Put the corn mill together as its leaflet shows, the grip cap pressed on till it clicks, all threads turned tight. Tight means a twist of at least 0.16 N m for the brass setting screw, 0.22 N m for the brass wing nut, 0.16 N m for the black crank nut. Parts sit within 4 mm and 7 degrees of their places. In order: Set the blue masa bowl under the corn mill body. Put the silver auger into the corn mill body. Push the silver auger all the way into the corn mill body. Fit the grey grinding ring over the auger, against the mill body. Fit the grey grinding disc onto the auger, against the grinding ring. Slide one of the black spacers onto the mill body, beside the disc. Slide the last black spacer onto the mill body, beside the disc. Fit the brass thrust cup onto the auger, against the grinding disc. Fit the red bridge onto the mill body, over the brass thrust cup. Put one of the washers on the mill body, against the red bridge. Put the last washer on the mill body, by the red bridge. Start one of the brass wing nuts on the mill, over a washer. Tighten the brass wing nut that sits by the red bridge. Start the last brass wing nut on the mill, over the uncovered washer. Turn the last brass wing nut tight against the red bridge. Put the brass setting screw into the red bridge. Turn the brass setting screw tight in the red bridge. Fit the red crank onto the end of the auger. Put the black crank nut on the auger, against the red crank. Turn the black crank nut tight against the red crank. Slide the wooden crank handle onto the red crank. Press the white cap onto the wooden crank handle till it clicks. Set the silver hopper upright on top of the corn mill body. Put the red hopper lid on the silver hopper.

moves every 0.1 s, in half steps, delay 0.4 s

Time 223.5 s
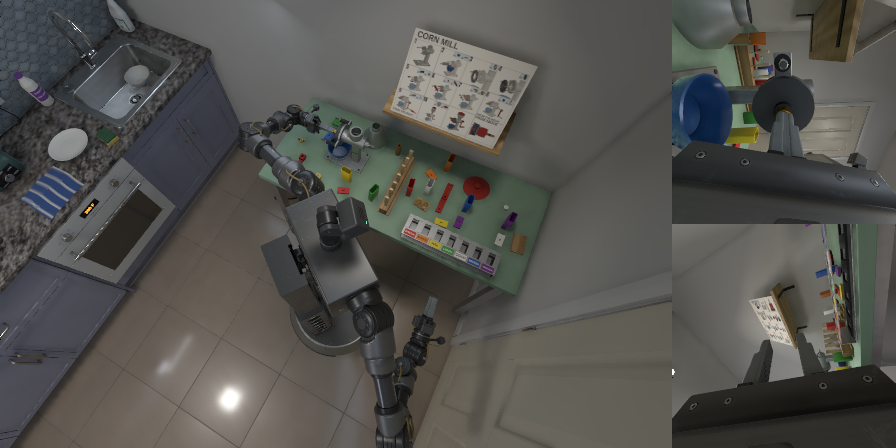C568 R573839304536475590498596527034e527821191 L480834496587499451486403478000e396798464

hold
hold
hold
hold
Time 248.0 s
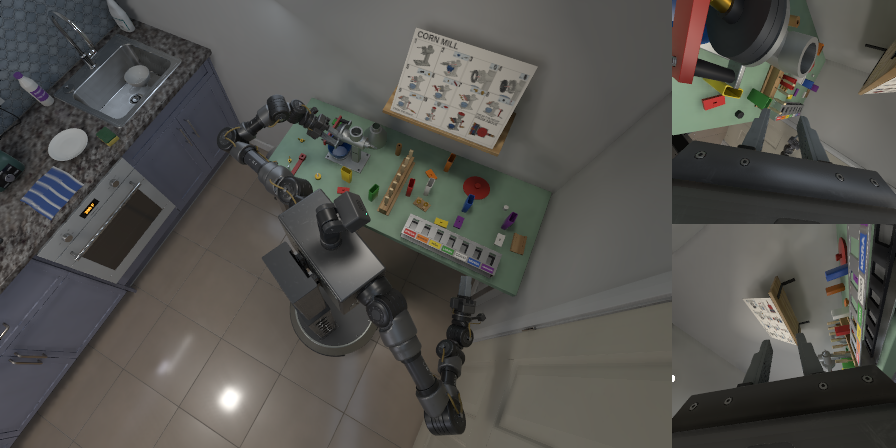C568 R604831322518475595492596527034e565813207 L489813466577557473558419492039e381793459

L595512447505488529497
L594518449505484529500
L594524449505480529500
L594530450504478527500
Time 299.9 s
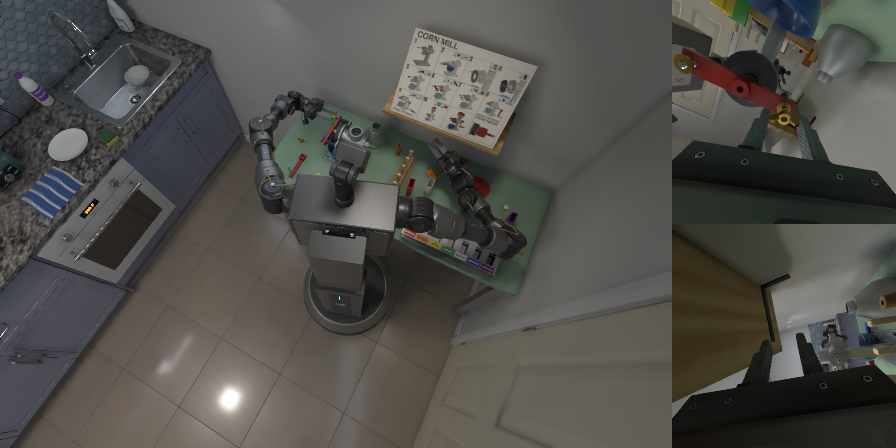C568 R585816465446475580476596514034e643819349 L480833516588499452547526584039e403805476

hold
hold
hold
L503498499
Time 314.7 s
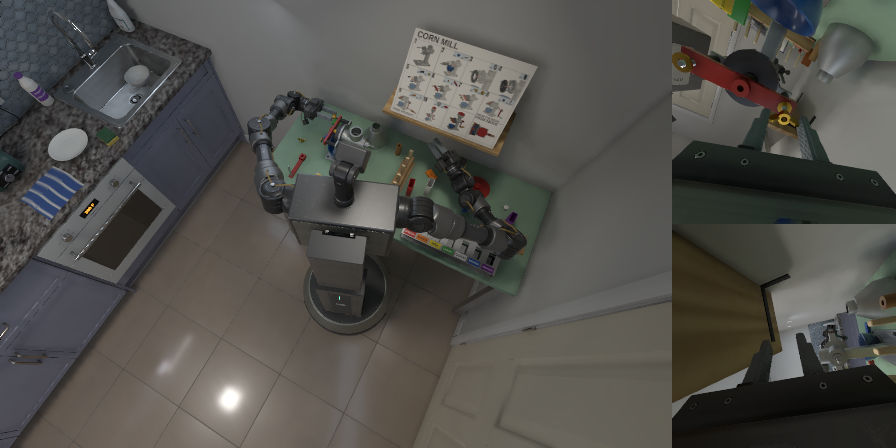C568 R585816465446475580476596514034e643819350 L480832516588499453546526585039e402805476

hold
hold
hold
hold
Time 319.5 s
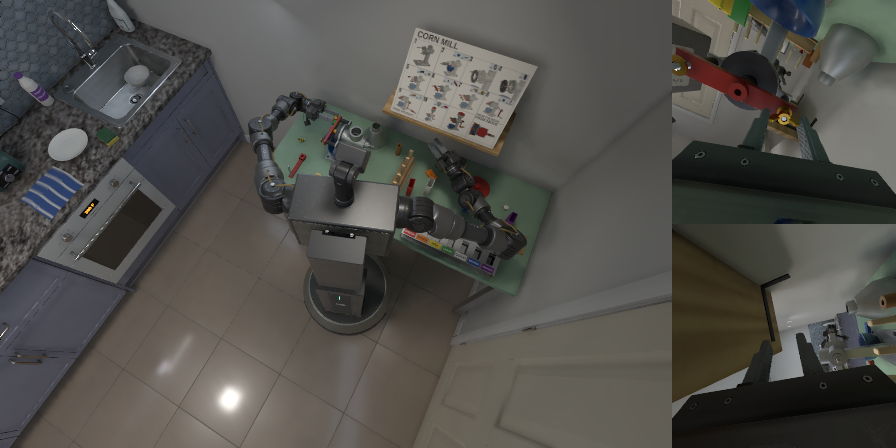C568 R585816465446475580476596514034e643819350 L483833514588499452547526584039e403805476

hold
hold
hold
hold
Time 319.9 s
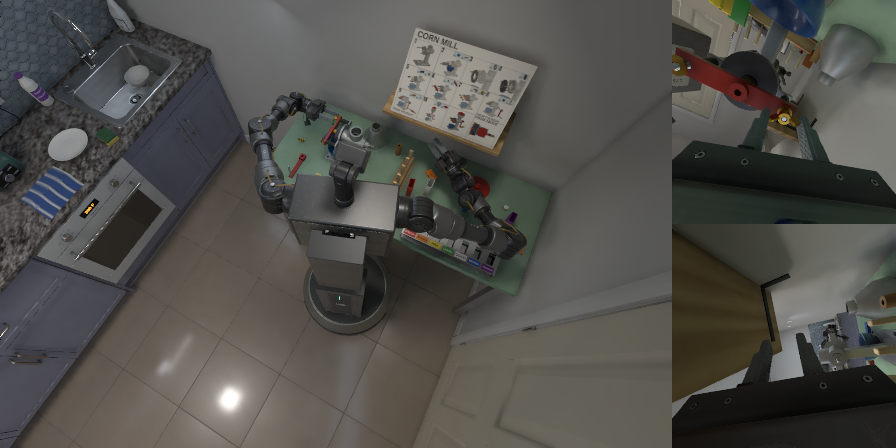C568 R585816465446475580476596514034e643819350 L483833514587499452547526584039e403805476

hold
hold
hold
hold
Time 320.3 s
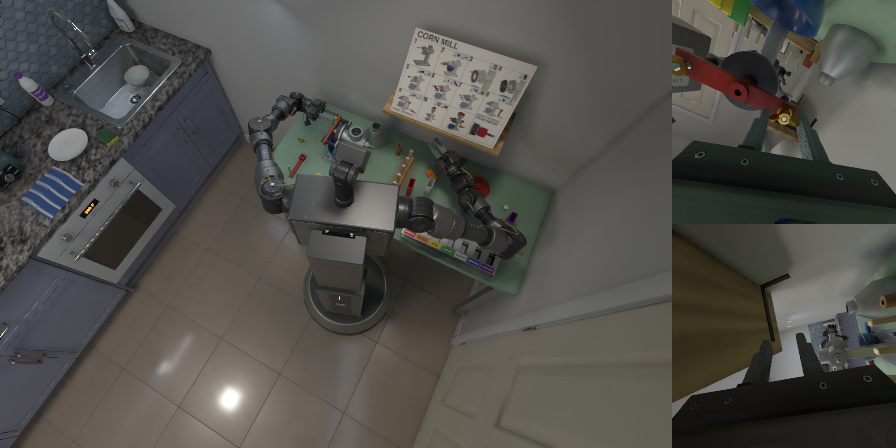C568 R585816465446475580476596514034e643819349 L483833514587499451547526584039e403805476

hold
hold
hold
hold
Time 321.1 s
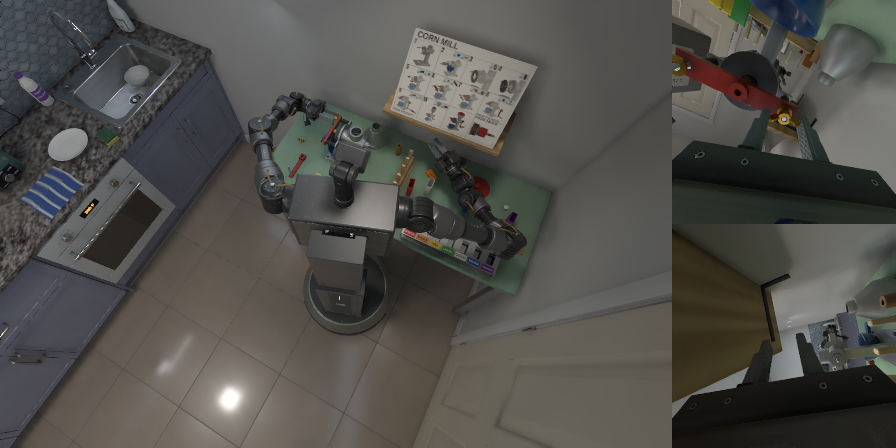C568 R585816465446475580476596514034e643819349 L483833514587499451547526584039e403805476

hold
hold
hold
hold
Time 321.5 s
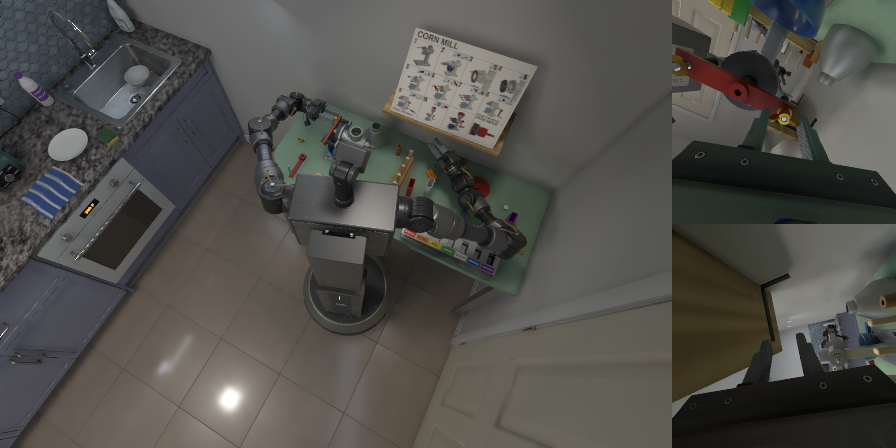C568 R585816465446475580476596514034e643819349 L483833514587499451547526584039e403805476

L506496502541500477500
L506496502582498455500
L506496502604498443500
L506496502607498442500
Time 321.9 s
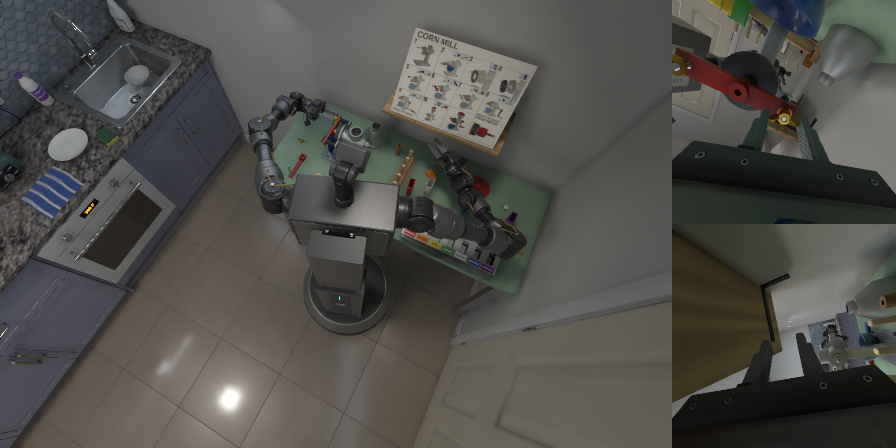C568 R585816465446475580476596514034e643819349 L483833514587499451547526584039e403805476

L506496502608498440500
L506496502606498440500
L506496502606498440500
L507496504600498444500e525526495
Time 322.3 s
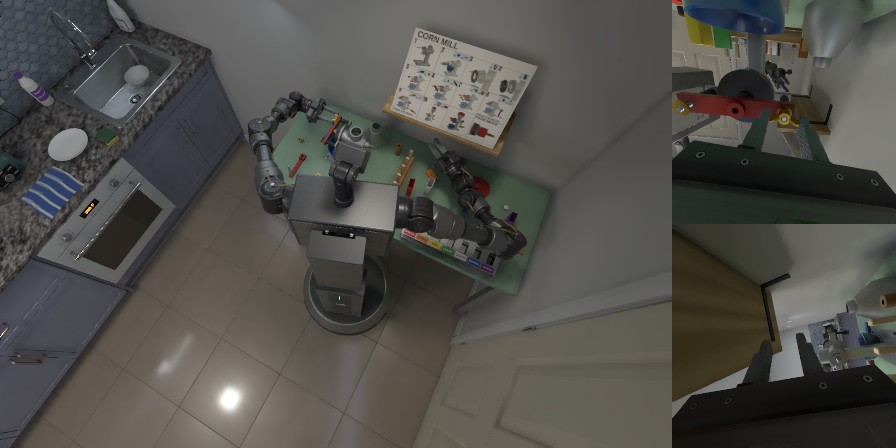C568 R585816465446475580476596514034e643819350 L482833514587500451548487587039e402807475

L507496504565496462500
hold
hold
L507494504501498498500
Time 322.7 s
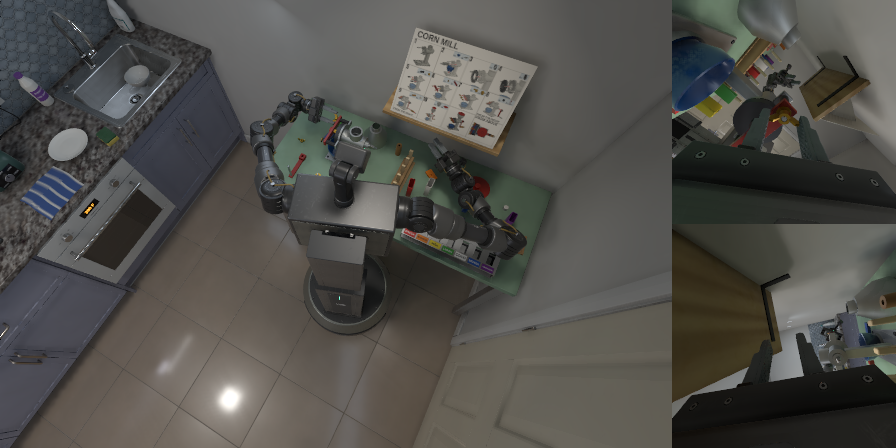C568 R585816465446475580476596514034e643819349 L482833514587500451523412541039e404810475

hold
hold
hold
hold
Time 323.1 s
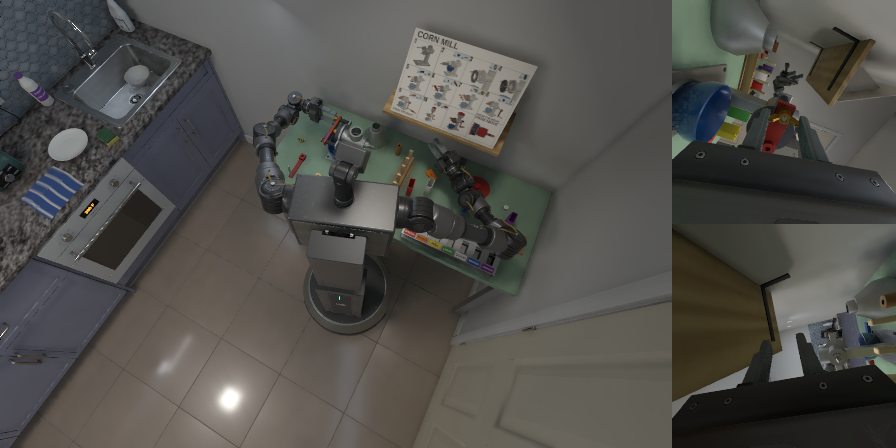C568 R585816465446475580476596514034e643818349 L482833514587500451508401515039e406812475

hold
hold
hold
hold
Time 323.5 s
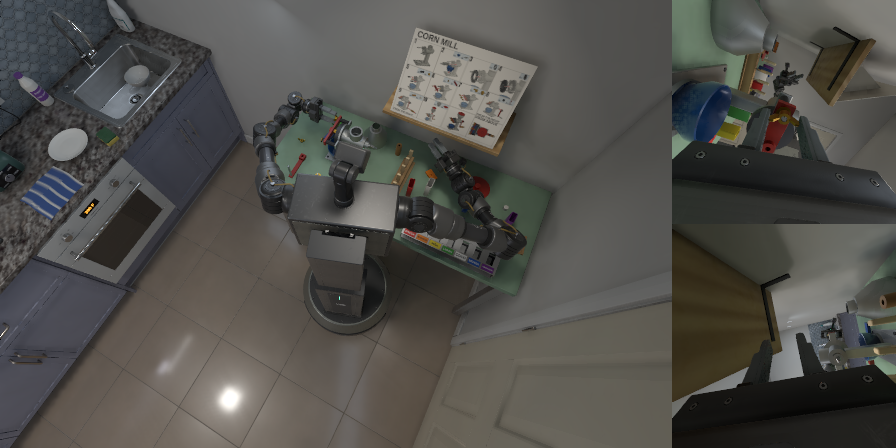C568 R585816465446475580476596514034e643819349 L482833514587500451508401514039e406812475

hold
hold
hold
hold
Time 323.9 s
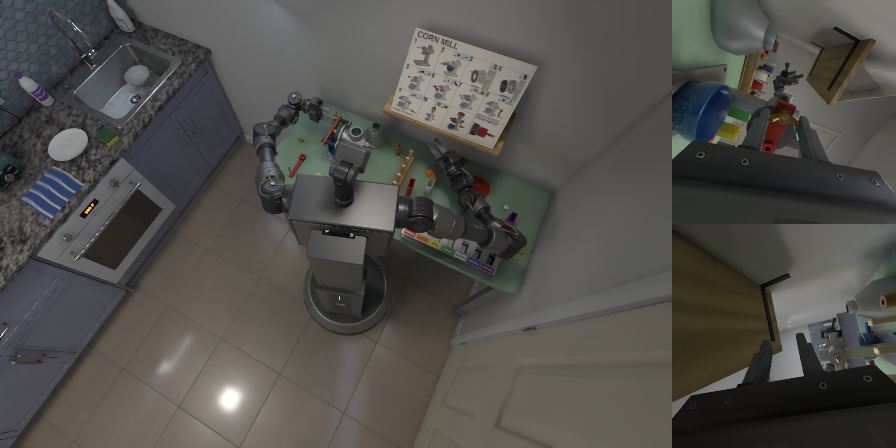C568 R585816465446475580476596514034e643818349 L482833514587500451508401514039e406812475

hold
hold
hold
hold
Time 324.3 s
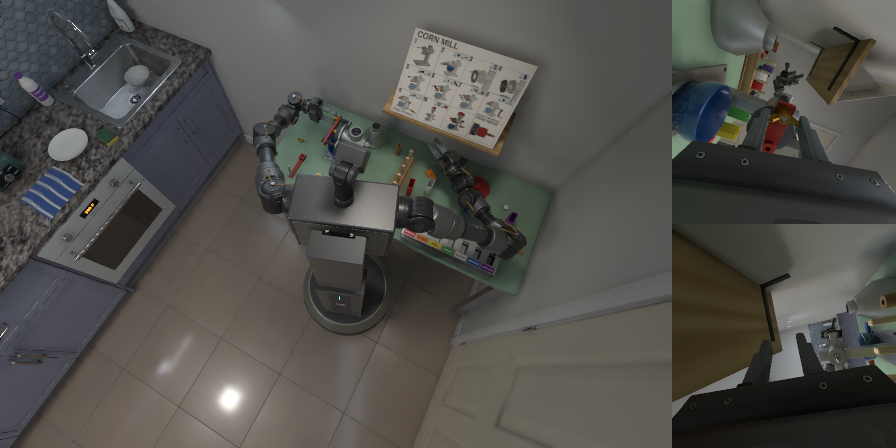C568 R585816465446475580476596514034e643818349 L482833514587500451508401514039e406812475

hold
hold
hold
hold
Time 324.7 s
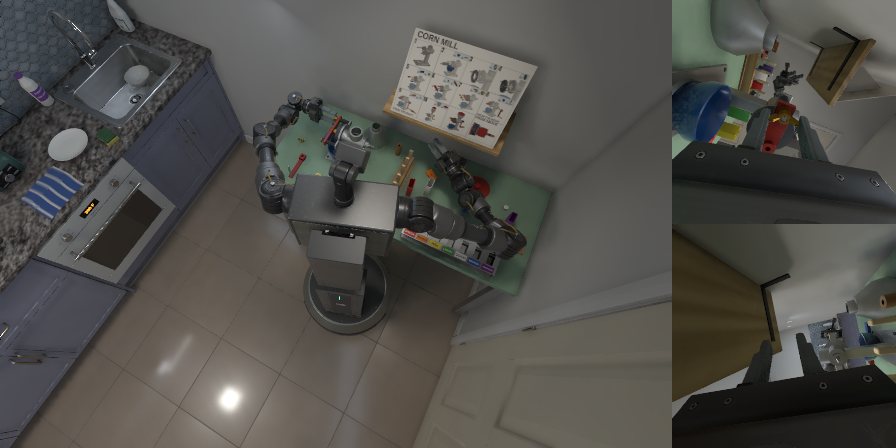C568 R585816465446475580476596514034e643818349 L482833514587500451508401514039e406812475

hold
hold
hold
hold
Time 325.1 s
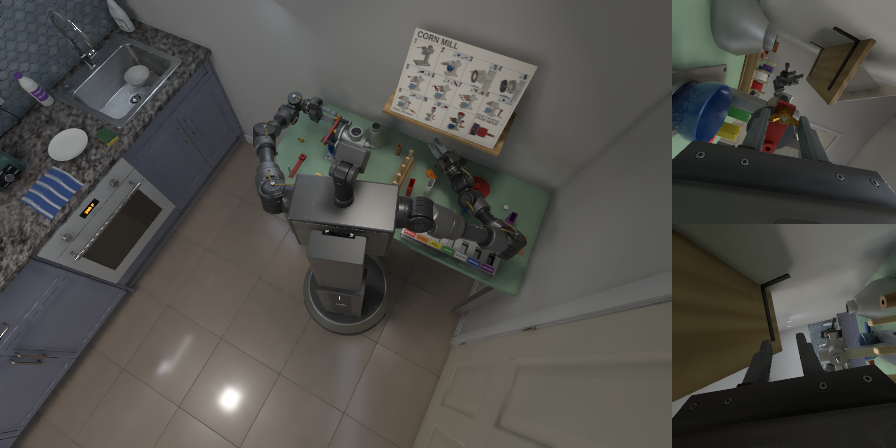C568 R585816465446475580476596514034e643818349 L482833514587500451508401514039e406812475

hold
hold
L507494504501498498515
hold
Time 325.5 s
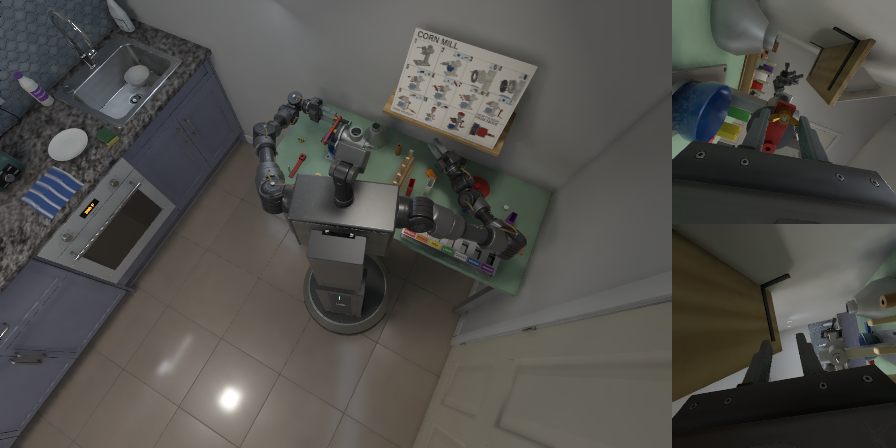C568 R585816465446475580476596514034e643818349 L482833514587500451508401514039e406812475

hold
hold
hold
hold
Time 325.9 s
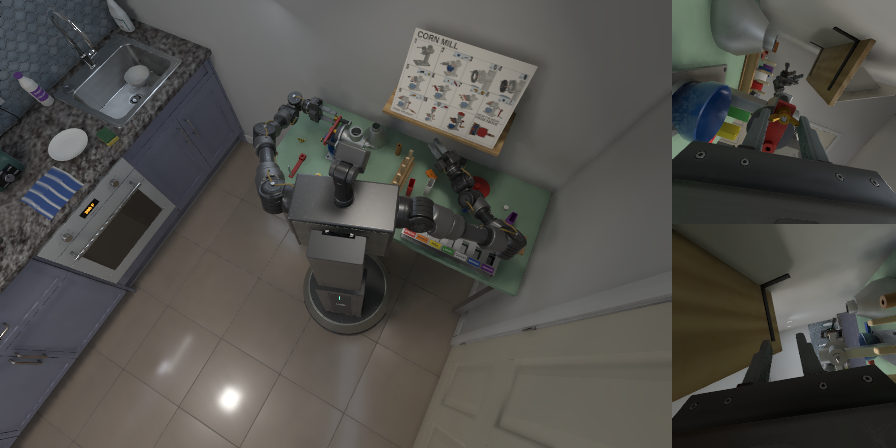C568 R585816465446475580476596514034e643818349 L483833514587500451508401514044e406812475

hold
L490506486
L472514464
L467526460
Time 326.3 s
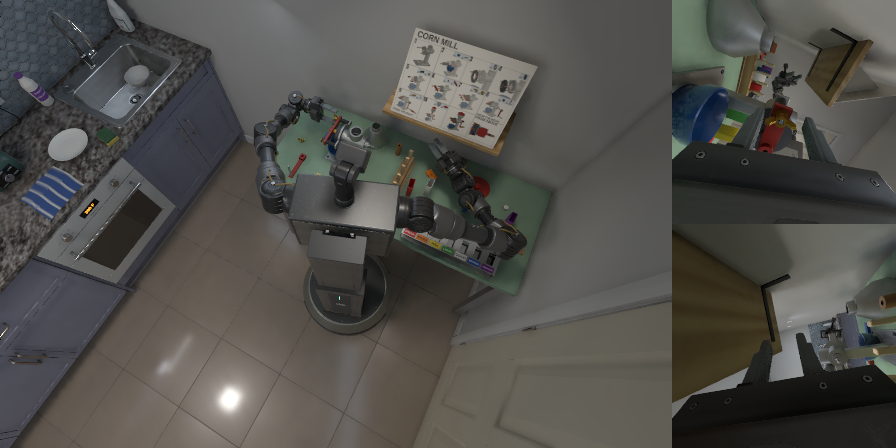C568 R585816465446475580476596514034e643819349 L483832514587500452507401514054e406812475

L476540476
L493544496
L506540508
L512530516
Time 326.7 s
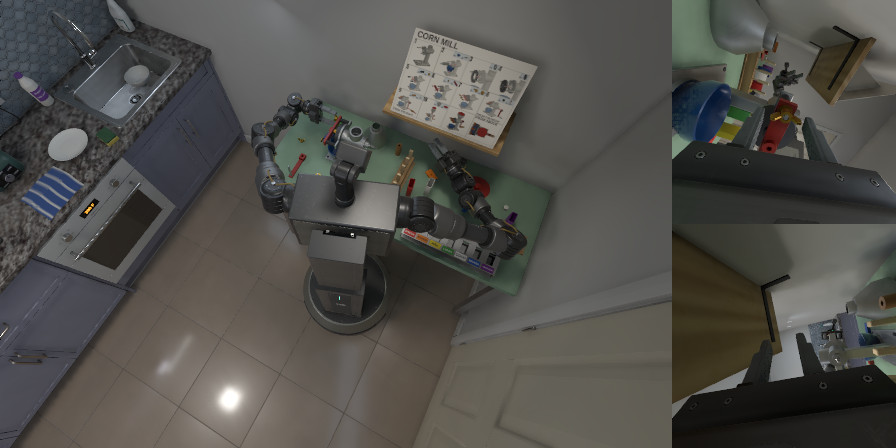C568 R586816465446475580476596514034e643819349 L481834512588500452508401514054e402812474

L513524523
L516512528
L519504533
L520494536
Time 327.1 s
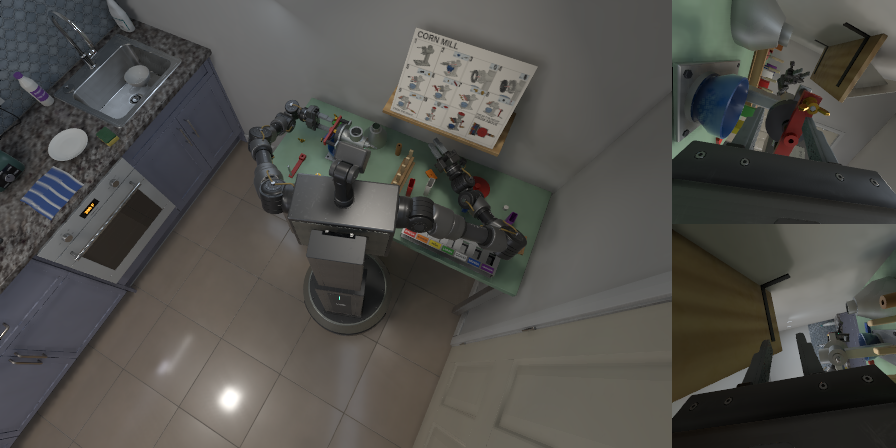C568 R585816465446475580476596514034e643818349 L478842509588499452507401514054e401816472

L518484529
L508474513
L500468500
L493468489
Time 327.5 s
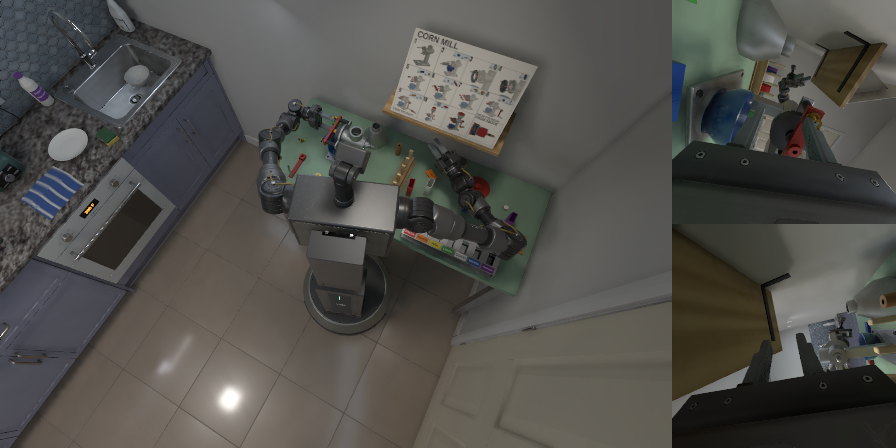C568 R585816464446475580476596514034e643818349 L481845514587499451507401514054e412820473

L488472479
L483482469
L479492462
L478504464
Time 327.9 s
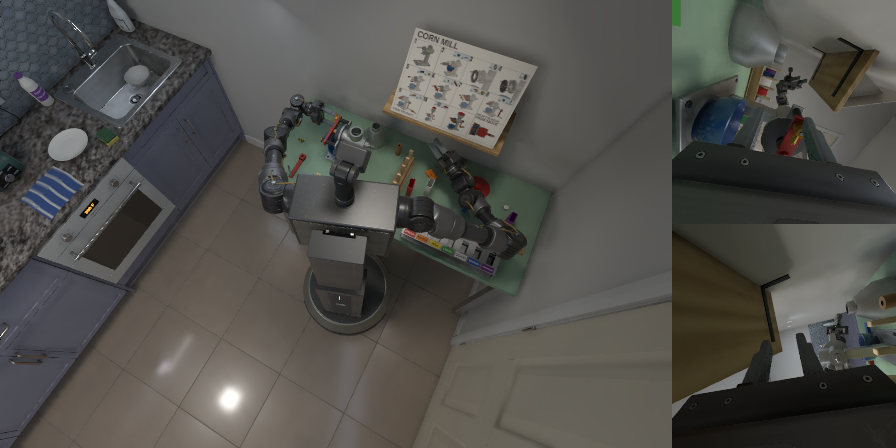C568 R586816465446475580476596514034e643819349 L484842517587500451507401514053e415818474

L484516472
L492526485
L499532497
L506532508
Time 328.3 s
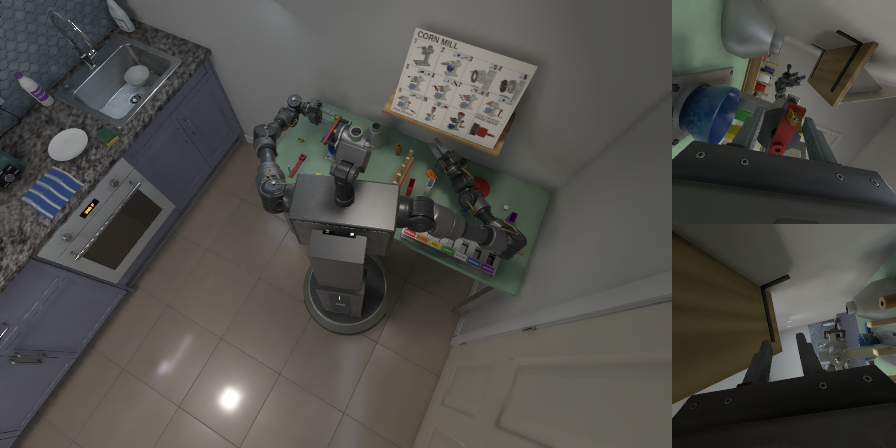C568 R586816465446475580476596514034e643818349 L481837513588500452508401514054e404814474

L512526521
L515516530
L521506534
L521496534
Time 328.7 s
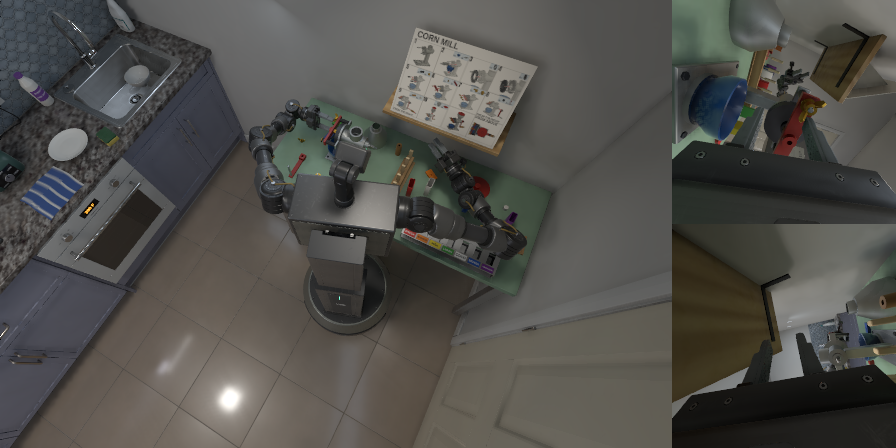C568 R585816465446475580476596514034e643818349 L479841509588499452507401514054e401816472

L516482528
L508474515
L501468503
L494470492
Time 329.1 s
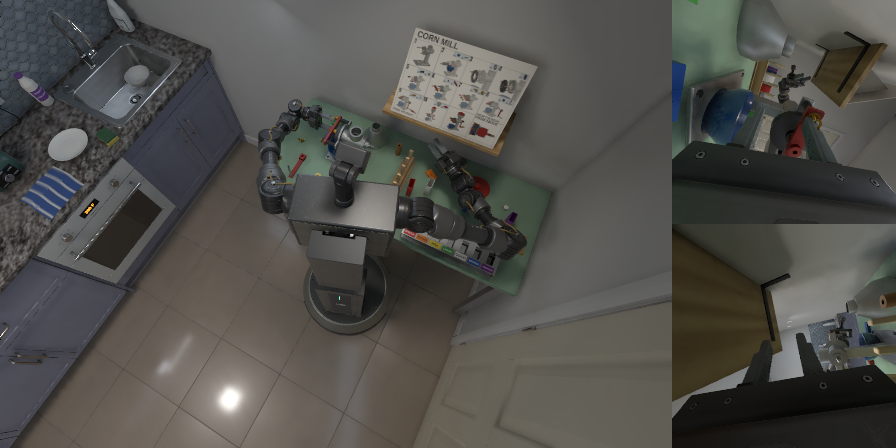C568 R585816465446475580476596514034e643819349 L481845514587499451507401514054e411820473

L489474482
L488482479
hold
hold
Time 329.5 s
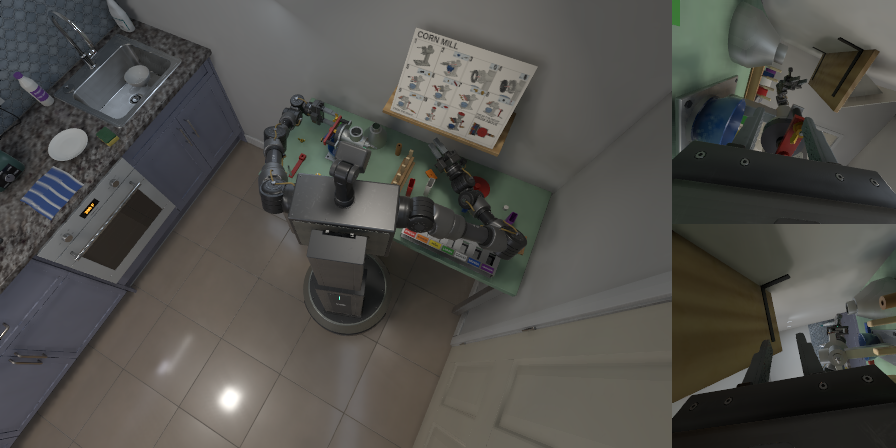C568 R585816465446475580476596514034e643819349 L484841517587500452507401514053e415818474

hold
hold
hold
hold
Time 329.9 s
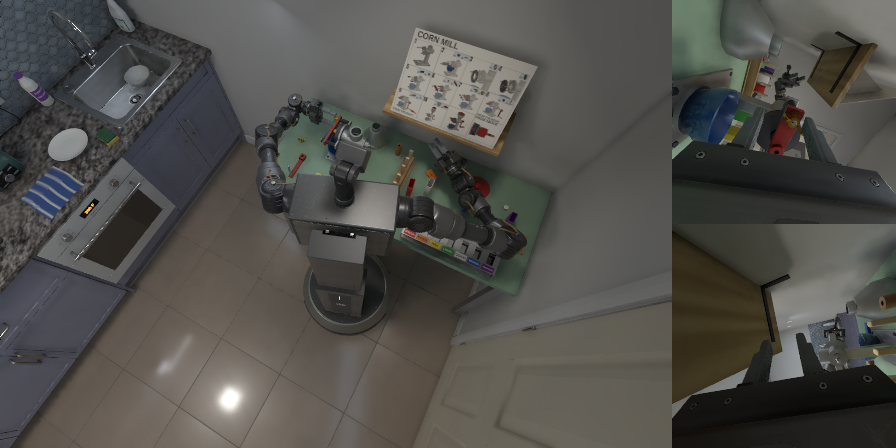C568 R585816465446475580476596514034e643818349 L482837515588500452508401514054e407815474

L492500485
L486504472
L481510469
L485518476
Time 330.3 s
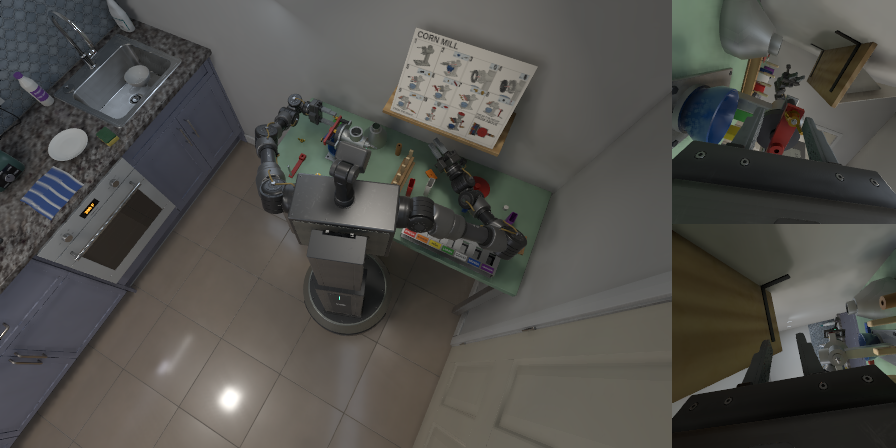C568 R585816465446475580476596514034e643818349 L482837515588500452507401514054e407815474

L493526489
L503530499
L509530511
L513526523
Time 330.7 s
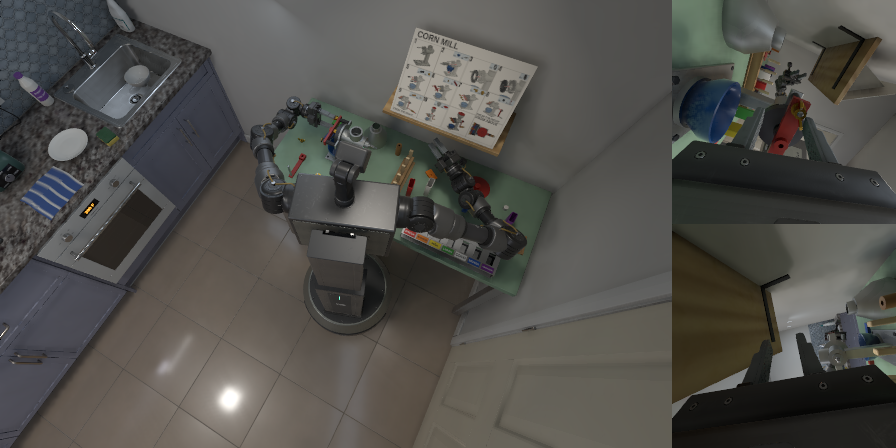C568 R585816465446475580476596514034e643819349 L480838510588499452507401514054e401814473

L517514533
L520504536
L521492534
L517482526
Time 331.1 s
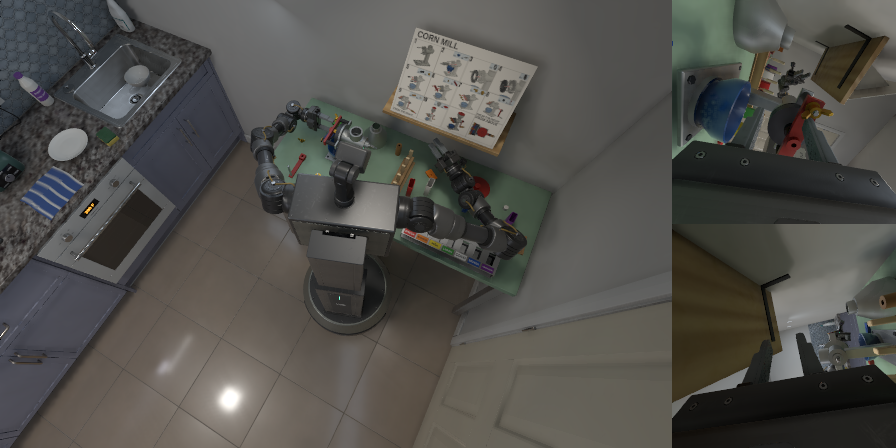C568 R585816465446475580476596514034e643819349 L480843510588499452507401514054e403817472

L507472511
L498468499e484488503
L492470487e461486498
L488476479e447484495
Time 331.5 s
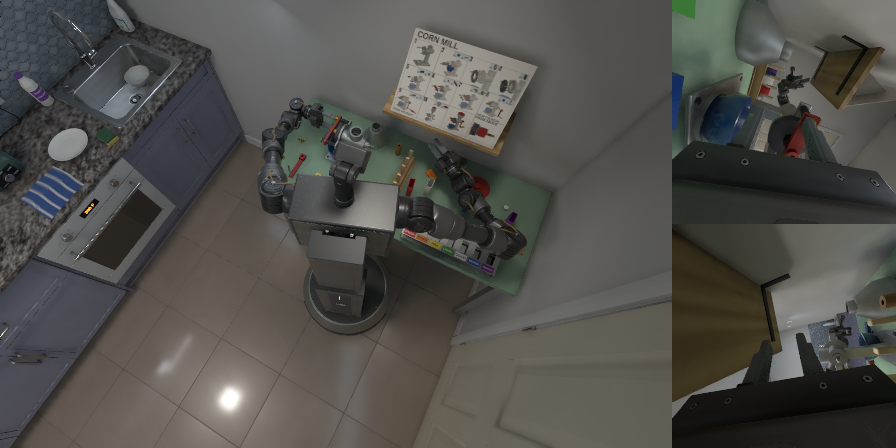C568 R585816465446475580476596514034e643819349 L483844516587499451507401514054e415820474

L483484469
L479496462
L480508464
L483518474
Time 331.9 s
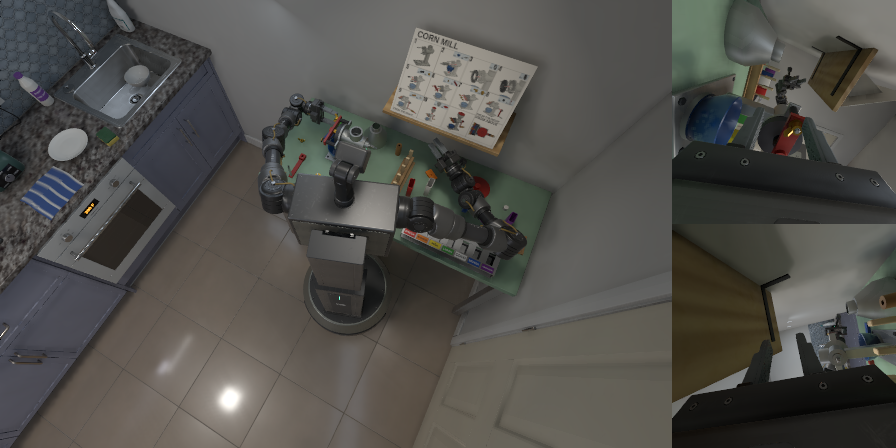C568 R585816465446475580476596514034e643818349 L483839517588500452508401514053e413817474

L494526487
L500532500
L507532511
L514528521
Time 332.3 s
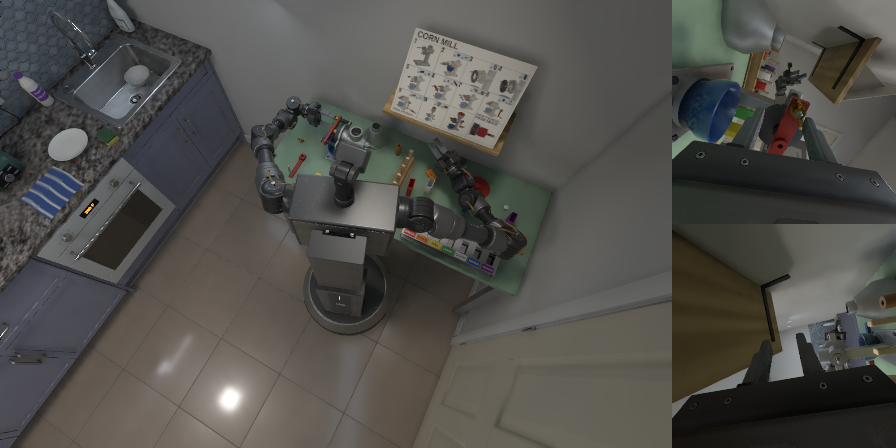C568 R585816465446475580476596514034e643819349 L480838510588500452508401514054e402814473

L519514531
L521506534
L521496534
L516484528
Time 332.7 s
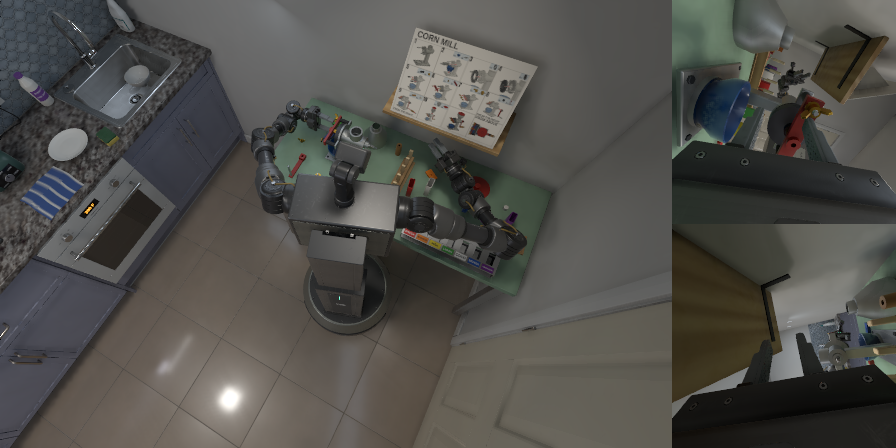C568 R585816465446475580476596514034e643819349 L479843510588499452507401514054e403818472

L508472515
L499468502
L493468489
L487476481
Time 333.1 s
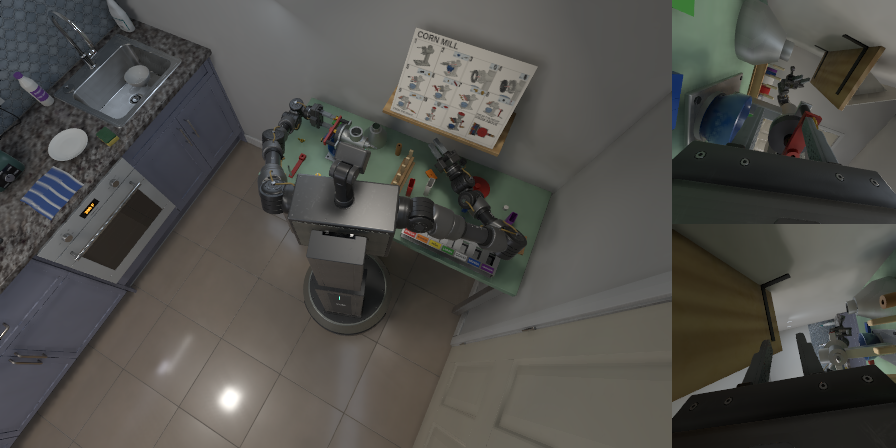C568 R585816465446475580476596514034e643819349 L483844516587499451507401514054e415821473

L482486490
L476492503
L479484506
L489474501
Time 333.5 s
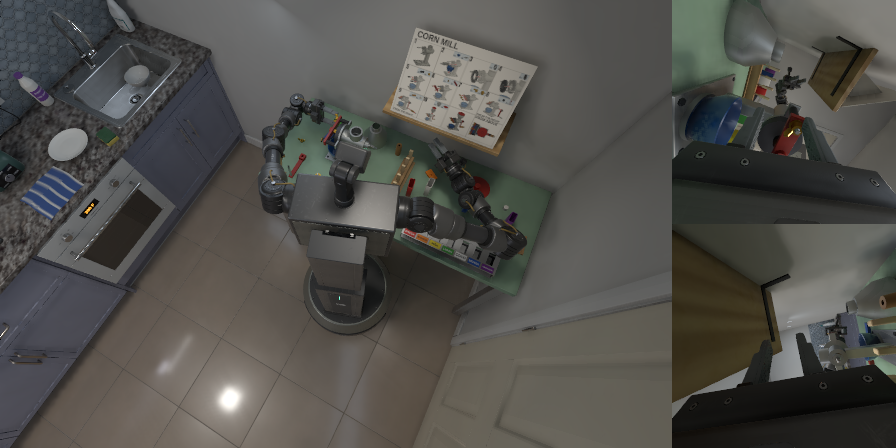C568 R585816465446475580476596514034e643819349 L484839517588500452508401514053e413817474

L497476497
hold
hold
hold
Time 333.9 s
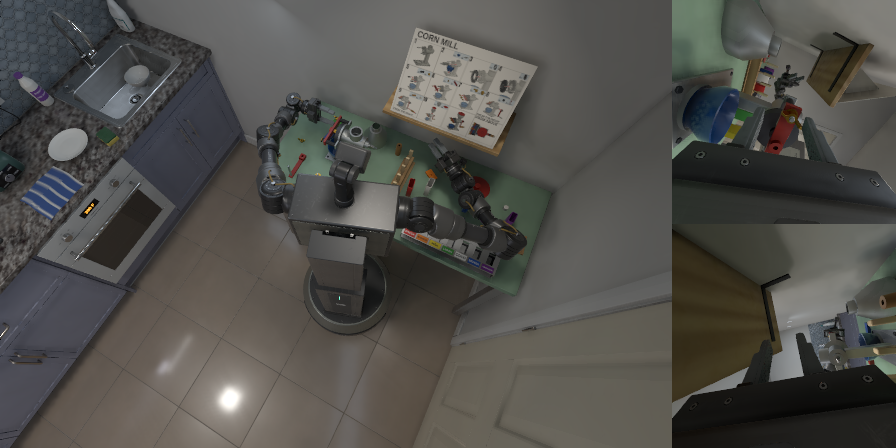C568 R585816465446475580476596514034e643819349 L480836516588500452507401514054e408815474

hold
hold
hold
hold
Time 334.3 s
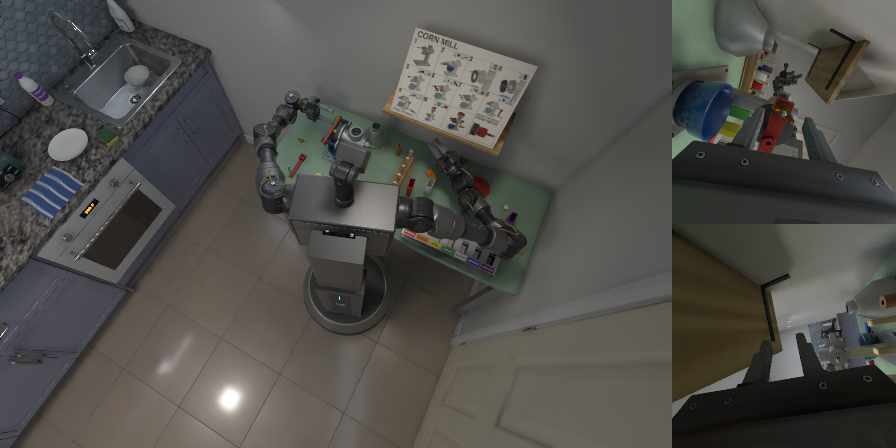C568 R585816465446475580476596514034e643819349 L479833516588500452507401514054e406813474

hold
hold
hold
hold
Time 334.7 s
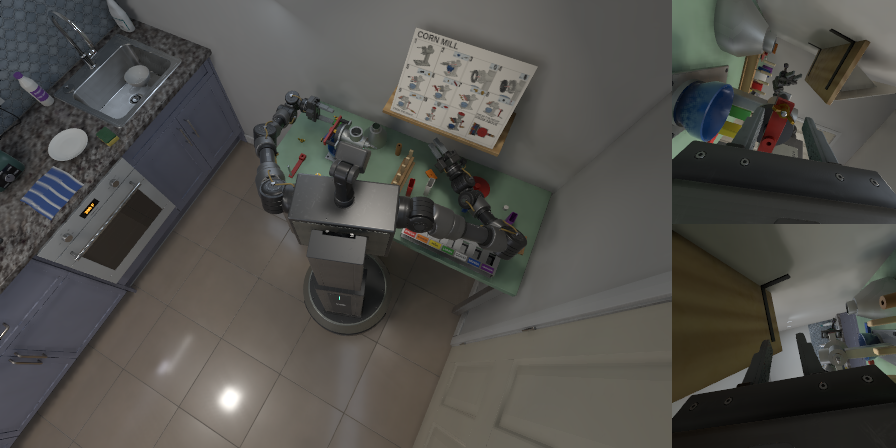C568 R585816465446475580476596514034e643819349 L479833516588500452507401514054e406813474

hold
hold
L518500489
L536500480498500499500
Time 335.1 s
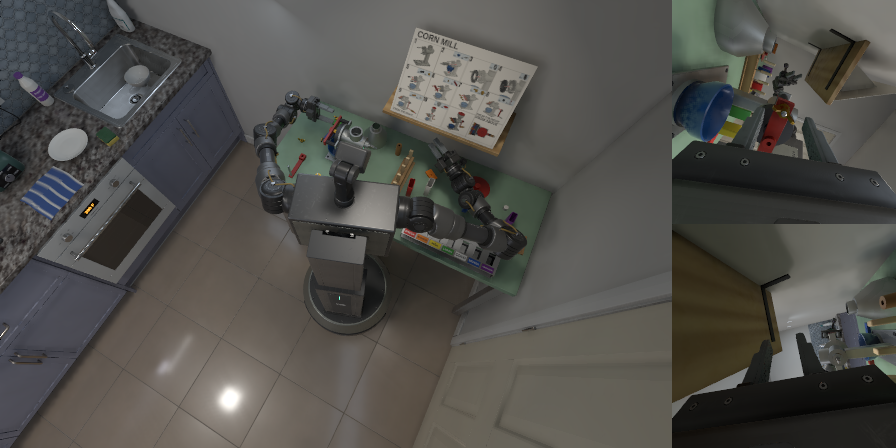C568 R585816465446475580476596514034e643819349 L479833516588499452507401514054e406813474

L531498483491500503500
L513498494485500508500
L500500500479500512500
L497500501477500512500
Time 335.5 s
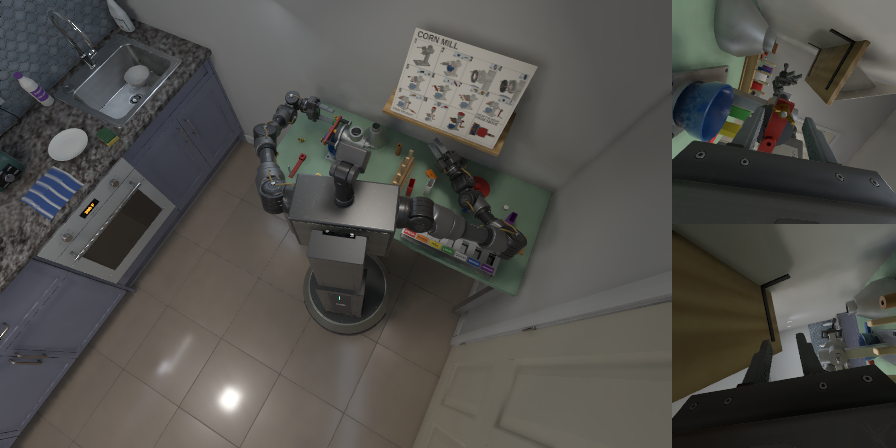C568 R585816465446475580476596514034e643819349 L480833515588499452507401514054e406813474

L498500499485500508500
hold
hold
L500498500500500500460
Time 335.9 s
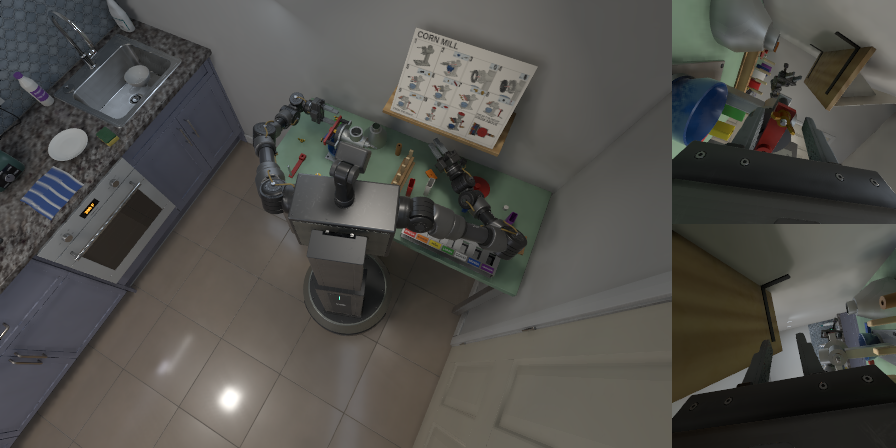C568 R585816465446475580476596514034e643819349 L485833513588499452512403523054e405812475

L500500500500500500460
L500500500500500500460
L500500500500500500460
L500500500500500500466
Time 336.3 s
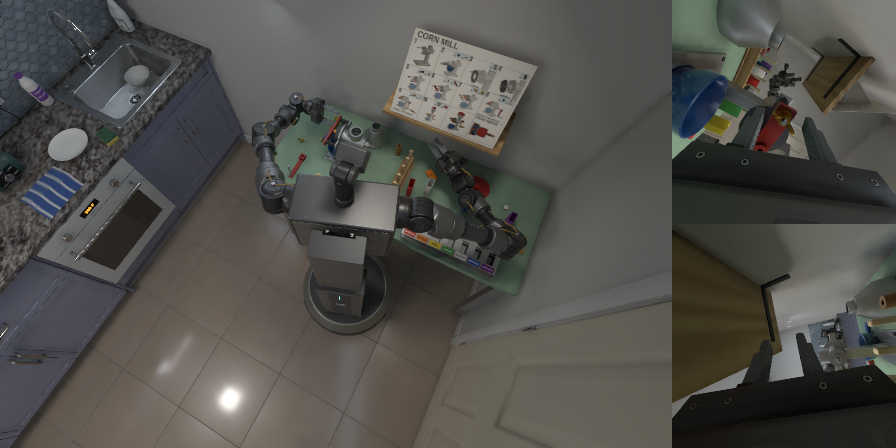C568 R585816465446475580476596514034e643819349 L484833513588499452515406530054e404812475

hold
hold
hold
hold
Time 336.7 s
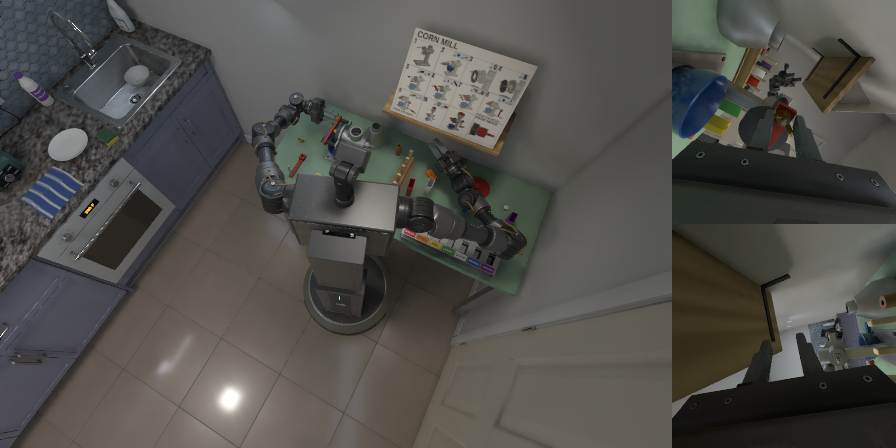C568 R585816465446475580476596514034e643819349 L484833513588499452515406530028e404811475

hold
L500498500505500497500
L500498500533500483500
L500498500561500467500
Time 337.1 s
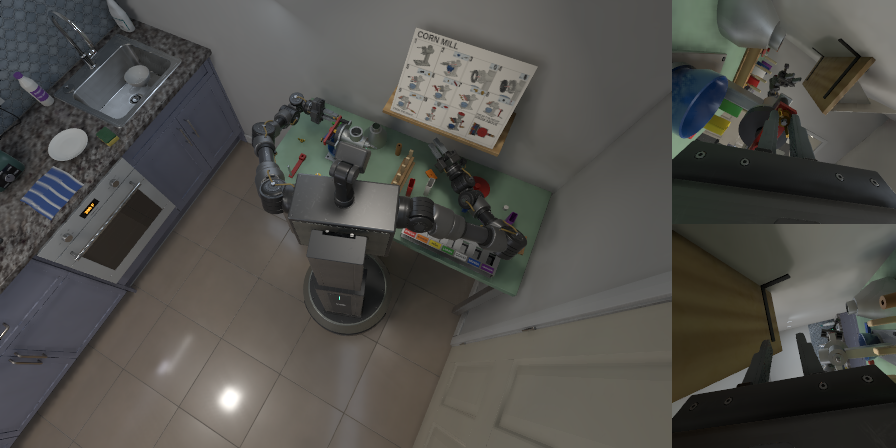C568 R585816465446475580476596514034e643819349 L484833513588499452515406530015e404811475

L500498500579498456500
L500498500577498458500e530526497
L500498500549498472500
L500498500521500488500
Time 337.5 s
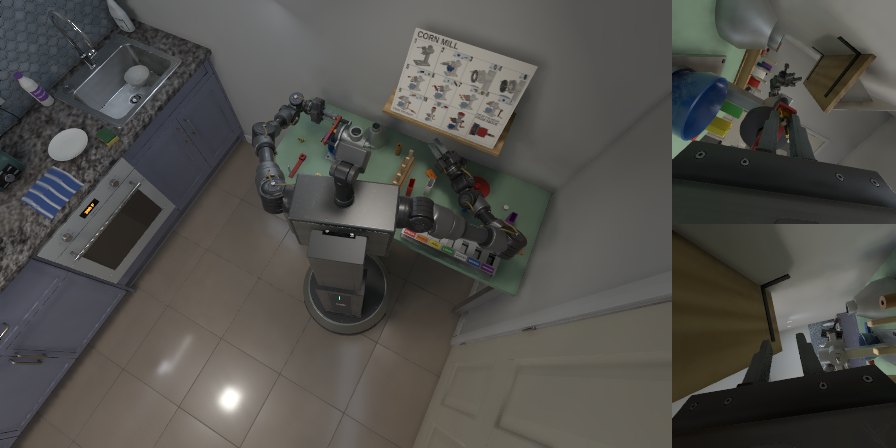C568 R585816465446475580476596514034e643819349 L484833513588499452514405527015e405812475

L500498500506500496500
hold
hold
hold
